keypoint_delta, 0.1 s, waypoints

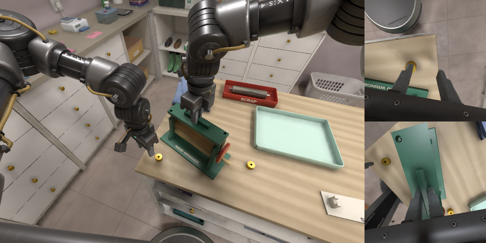R 48 400 356, 0 100 0, 65 0 76, 13. L -134 515 306, 0 100 0, -76 0 65, 47. Base. Camera 588, 0 76 65, 100 0 0

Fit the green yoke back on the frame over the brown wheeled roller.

R500523500507500508492500489 L500500500 B500500500
